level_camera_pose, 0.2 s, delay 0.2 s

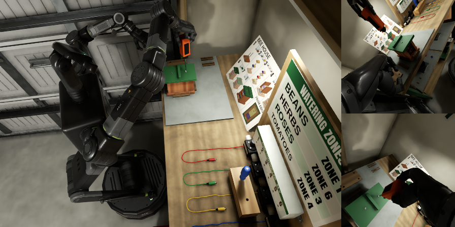R 6 671 897, -1 100 0, 91 1 41, 36, tips 13 20 124, 23 70 125, 6 71 125, -10 43 56, -22 42 51. L -231 829 1048, 11 99 -6, -87 12 48, 10, tips 18 -29 106, 18 -64 108, 6 -43 74, -10 -40 66, -21 -39 59. Base. Camera 1015, -8 81 58, 100 9 0
R501668474499600500591501541036t500500500i500500500m500500500r500500500l500500500 L442707512511599494413512548010t500500500i500500500m500500500r500500500l500500500 B500500500

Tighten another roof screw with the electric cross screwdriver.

R501668474499600501591501541021t505533489i498484496m500484494r500499501l501499501 Lt500501500i500501500m500500499
